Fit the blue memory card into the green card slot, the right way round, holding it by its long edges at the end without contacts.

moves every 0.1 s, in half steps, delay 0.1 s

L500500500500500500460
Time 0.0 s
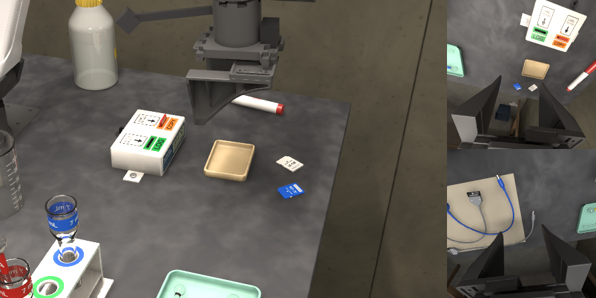C534 R460613295501600500526500597075 L497612439500600499525501597075

L514504497499492498460
L535512493501482497466
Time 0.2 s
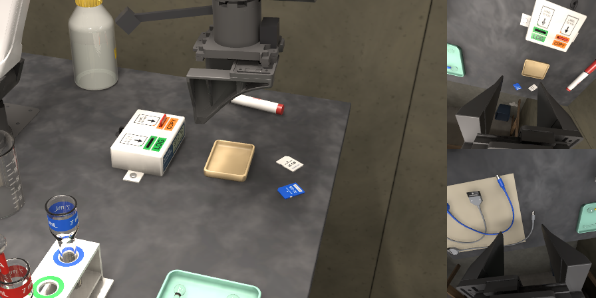C534 R460613295501600500526500597075 L498612439500600499524501597046

L561522488500470496500
L583534485499458494500
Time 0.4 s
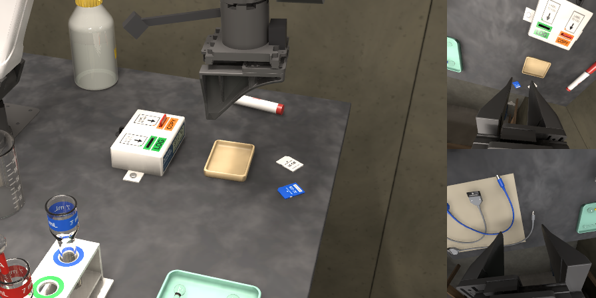C534 R460613295501600500526500597075 L501613438500600500518500598034

L592544485501450493500
L593554487501448493500
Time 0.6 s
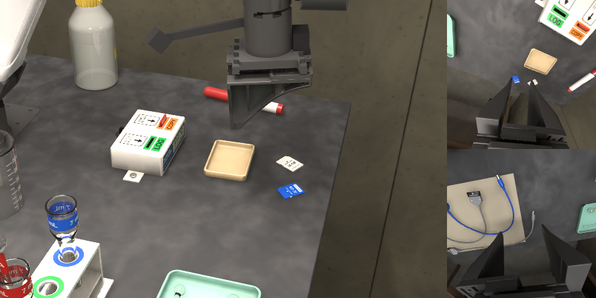C534 R460613295501600500526500597075 L511618437502600500499500600034

L589564489501448493500
L584572491500448496500
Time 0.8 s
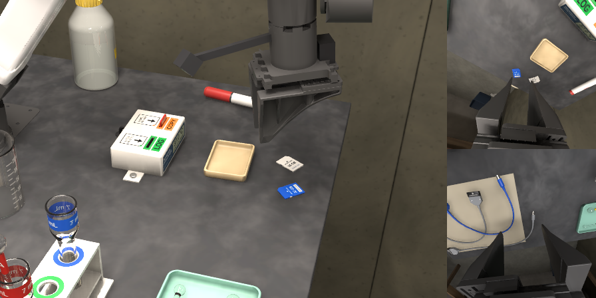C534 R460613295501600500526500597075 L517622436504600500487500599034

L567570494501456497500
L546560496500468500500
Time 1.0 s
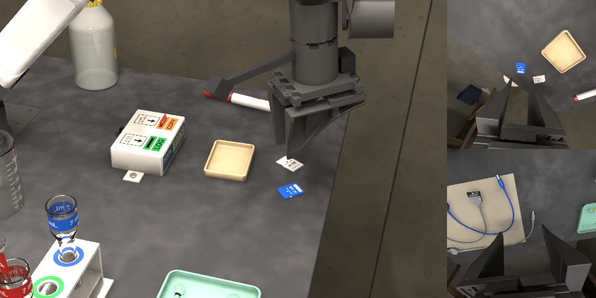C534 R460613295501600500526500597075 L525630435503600501468500595034

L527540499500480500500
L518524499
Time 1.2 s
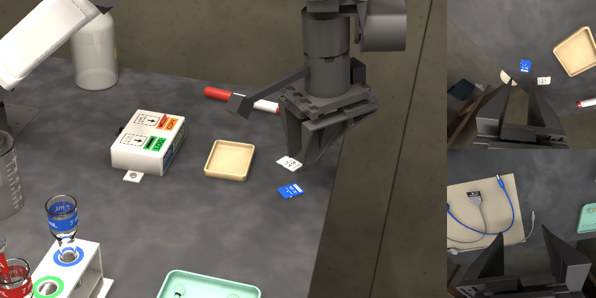C534 R460613295501600500526500597075 L527634435502600501461499592034

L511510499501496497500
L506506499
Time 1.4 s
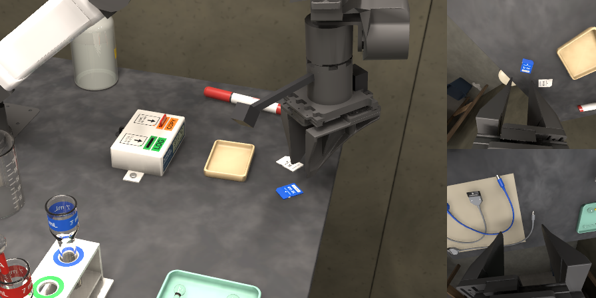C534 R460613295501600500526500597075 L527635434503600501460500592034

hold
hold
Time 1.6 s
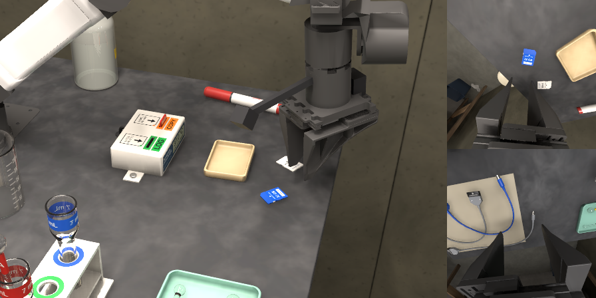C534 R460613295501600500526500597075 L528635434503600501460500592034

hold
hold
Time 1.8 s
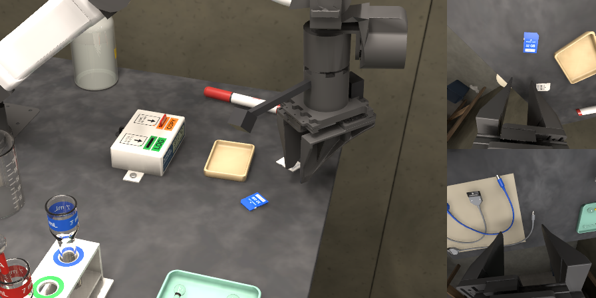C534 R460613295501600500526500597075 L528635434503600501460500592034

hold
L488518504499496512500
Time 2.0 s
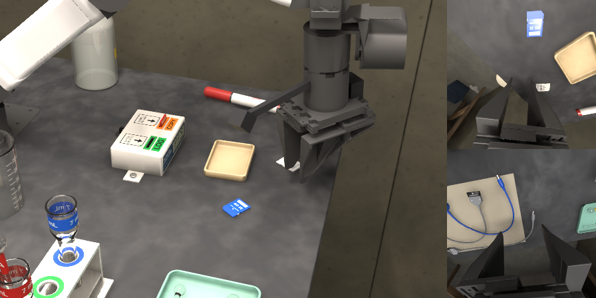C534 R460613295501600500526500597075 L528635434503600501460500592034

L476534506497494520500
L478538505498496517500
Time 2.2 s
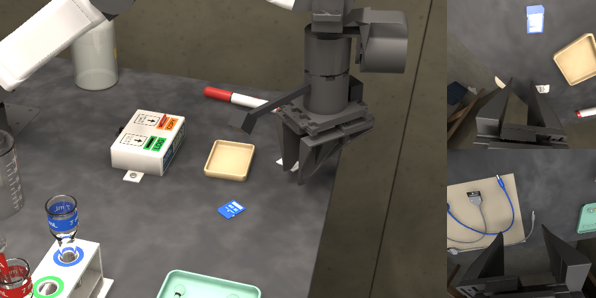C534 R460613295501600500526500597075 L526637435497600501459498591034

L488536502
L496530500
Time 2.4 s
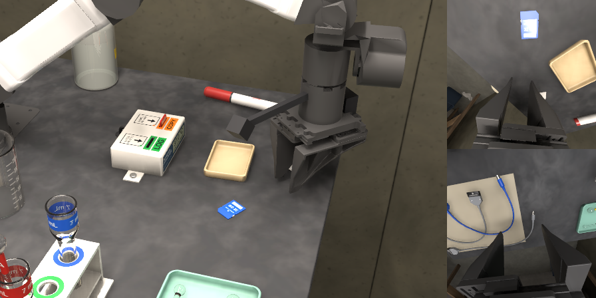C534 R460613295501600500526500597075 L524641435493600501459497591034

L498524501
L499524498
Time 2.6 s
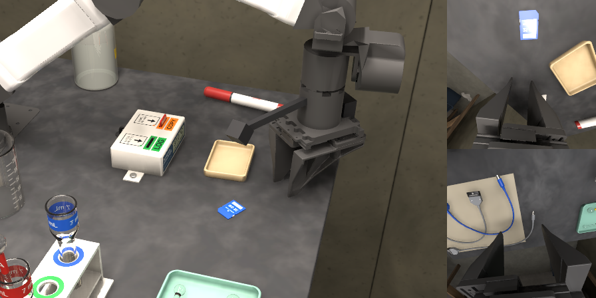C534 R460613295501600500526500597075 L524641435494600500459497591034

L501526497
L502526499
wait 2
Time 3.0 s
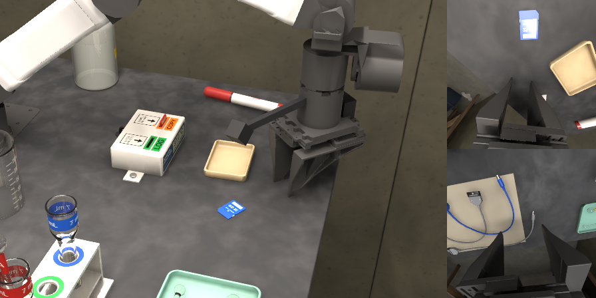C534 R460613295501600500526500597075 L524642435493600500459497591034

L500500496500498500500
L494476492499496498500
L472454481499490498500
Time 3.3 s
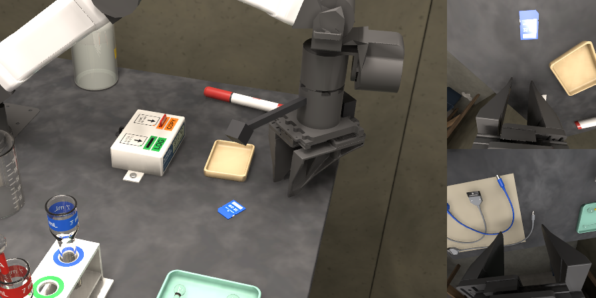C534 R460613295501600500526500597075 L523641435494600500458497591034

L450440466499484498500
L425462457500478500500
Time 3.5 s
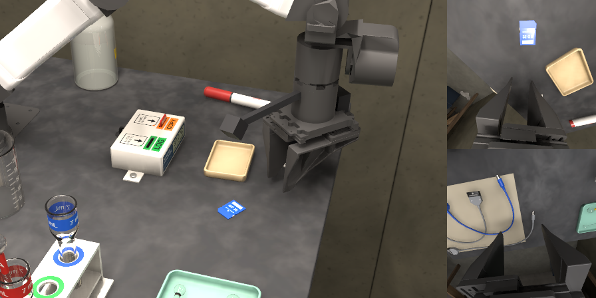C534 R460613295501600500526500597075 L519635432495600500454498589034

L414496458500474504500
L429522470501476506500
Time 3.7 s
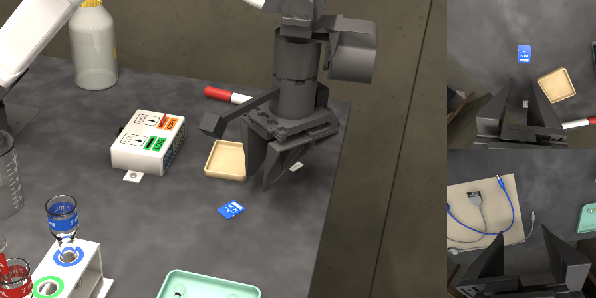C534 R460613295501600500526500597075 L512634428495600500447497585034

L456532481500480504500
L478522489
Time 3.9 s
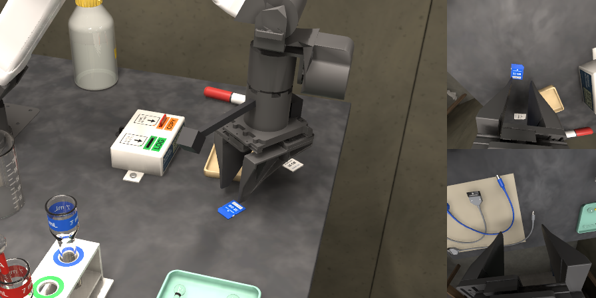C534 R460613295501600500526500597075 L508636426493600500443496582034

hold
L499498498500498500500
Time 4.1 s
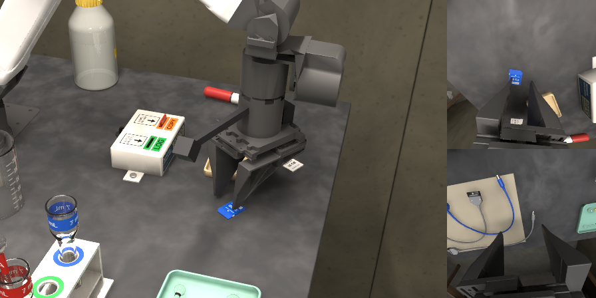C534 R460613295501600500526500597075 L506639426492600500441496580034

hold
hold
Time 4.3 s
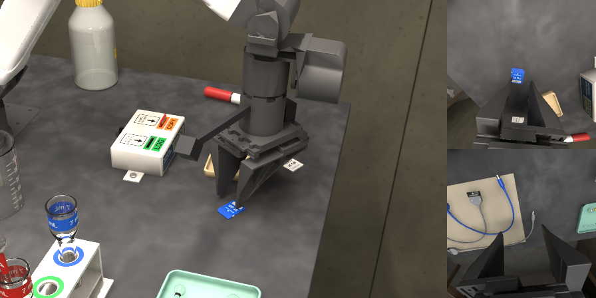C534 R460613295501600500526500597075 L506639426492600500441495580034

L513502495503492496500
L520508494504488495500
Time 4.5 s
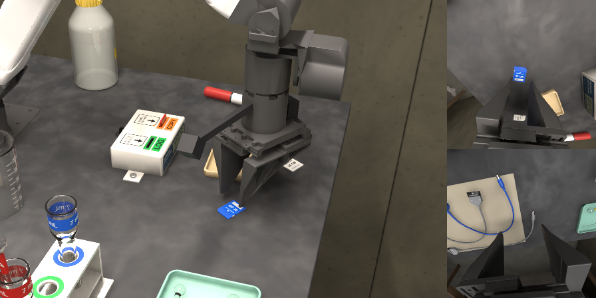C534 R460613295501600500526500597075 L506639425493600500439496579034

L518516495504490495500
L510518497504494498500
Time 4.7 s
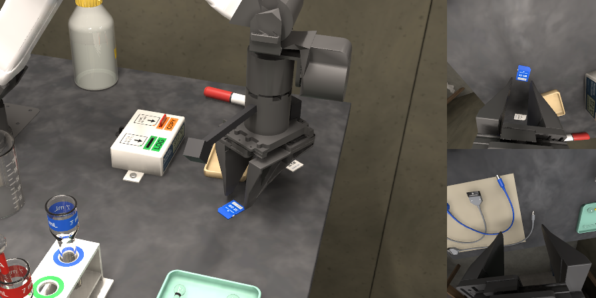C534 R460613295501600500526500597075 L508640425494600501437495577034

hold
hold
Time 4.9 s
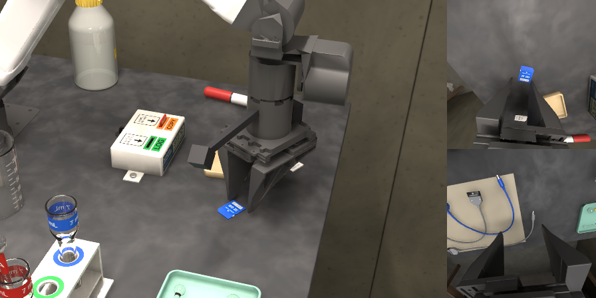C534 R460613295501600500526500597075 L508641425494600502436495577034

hold
L501506502
L501508502
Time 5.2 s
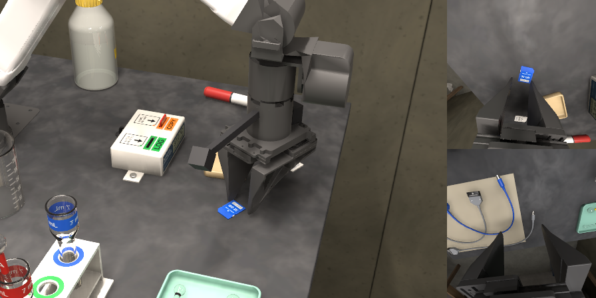C534 R460613295501600500526500597075 L508641425494600502436495577034

hold
L502506499
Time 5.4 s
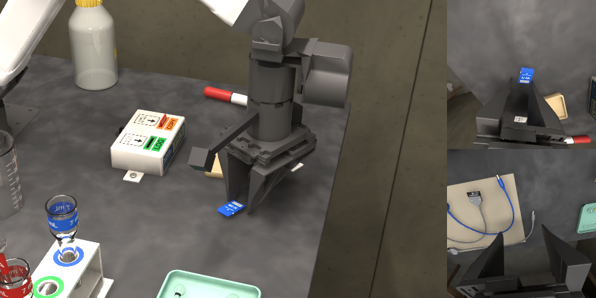C534 R460613295501600500526500597075 L508641425494600502436495577034

hold
hold
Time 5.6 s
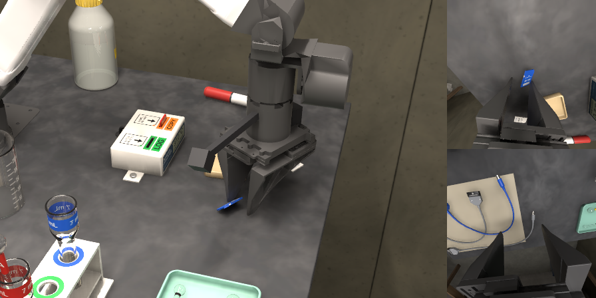C534 R460613295501600500526500597075 L508642425494600502436495577034

hold
L503506501
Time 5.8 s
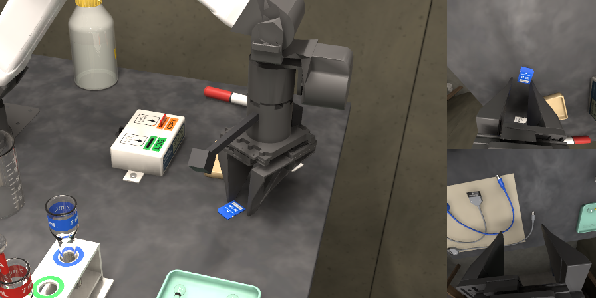C534 R460613295501600500526500597075 L508642425494600502436495577034

L503508501
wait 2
L503506501500500500497
hold
L504508498499500498497
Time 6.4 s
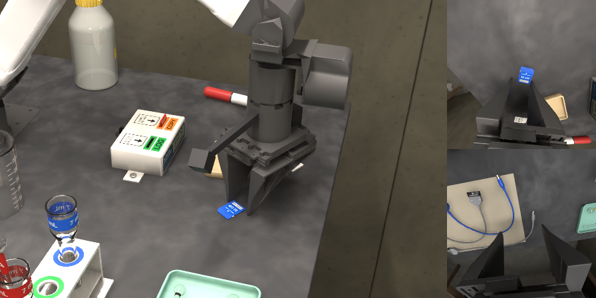C534 R460613295501600500526500597075 L508642425494600502436494577031

L504508498501500497497
L504508498499500498497
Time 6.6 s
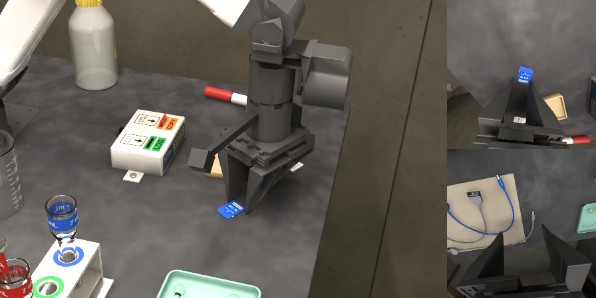C534 R460613295501600500526500597075 L508642425494600502436494577028

L506508499499498498497
L507508496499498498497
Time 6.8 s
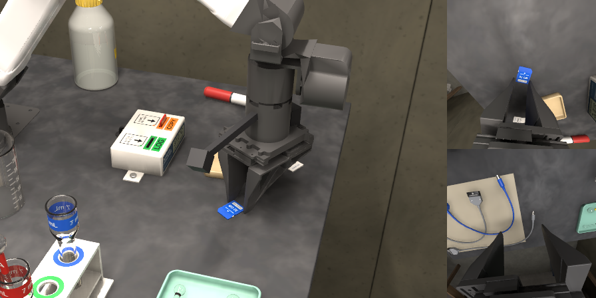C534 R460613295501600500526500597075 L508642425493600502436494577025

L509508495498500496497
hold
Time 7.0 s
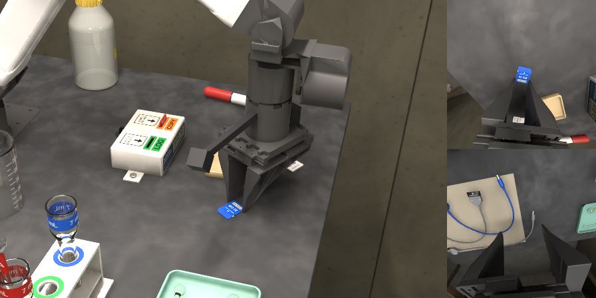C534 R460613295501600500526500597075 L508642425493600503436494577025

L507508496498500496497
hold
L509508495
